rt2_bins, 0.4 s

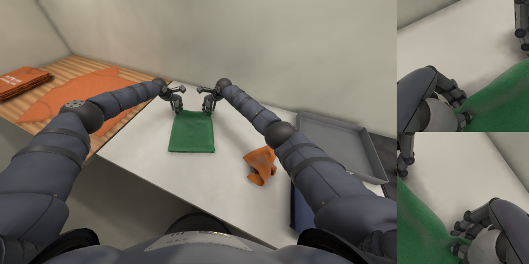R 702 -47 28, -21 14 -97, 96 22 -18, 3, tips 19 39 124, 27 58 126, 4 56 125, -13 52 122, -28 52 110. L 705 109 28, -21 -14 -97, -96 22 18, 4, tips 16 -41 122, 19 -60 125, 4 -59 125, -13 -55 122, -28 -56 110. Base. Head 0 52. Camera 126 0 566, 62 0 -78, 0 -100 0

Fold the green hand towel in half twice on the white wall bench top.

0 121 128 144 129 106 128 255 128 129 128 128 127 128 128 128 128 128 128 128 128 128 128 121 128 144 127 105 128 255 128 128 128 128 128 128 128 128 128 128 128 128 128 129 128 128 128 128 128 128
